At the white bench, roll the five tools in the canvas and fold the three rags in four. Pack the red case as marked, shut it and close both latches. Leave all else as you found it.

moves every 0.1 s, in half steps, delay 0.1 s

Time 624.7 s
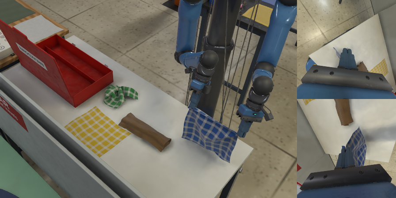C546 R556761487477590463561543566003e553755573 L602759446477590463405470488002e645745533

R477470477495500506500 L479470475493498505500
R484478482495500503500 L485478480
R492488491 L493486489498500503500
L498496499499500502500
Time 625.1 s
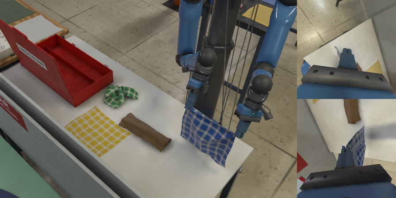C546 R552756482475588460560547565003e555755566 L598753440474588461406467488002e642742527

hold
hold
hold
hold
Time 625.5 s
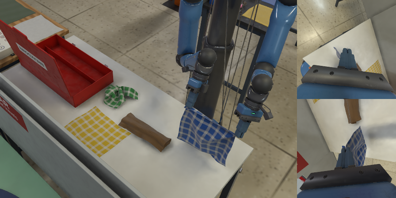C546 R552756482474588460560547565003e555755566 L598753441474588460406467488002e642741527

hold
hold
hold
hold
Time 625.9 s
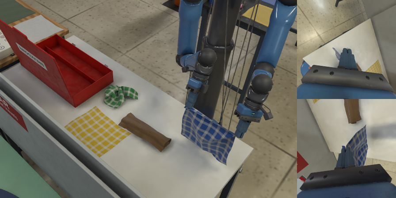C546 R552756482474588460560547565003e555755566 L598753441474588460406467488002e642741527

hold
hold
hold
hold
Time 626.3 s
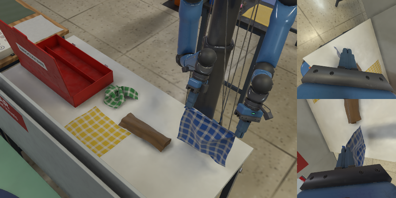C546 R552756482474588460560547565003e555755566 L598753441474588460406467488002e642741527

hold
hold
hold
hold
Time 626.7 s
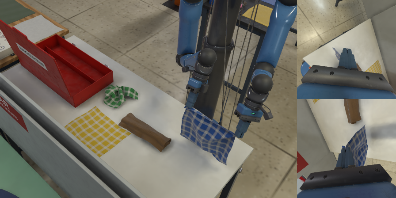C546 R552756482474588460560547565003e555755566 L598753441474588460406467488002e642741527

hold
hold
hold
hold
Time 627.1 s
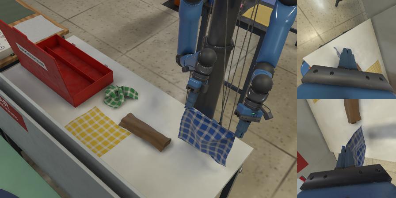C546 R552756482474588460560547565003e555755566 L598753441474588460406467488002e642741527

hold
hold
hold
hold
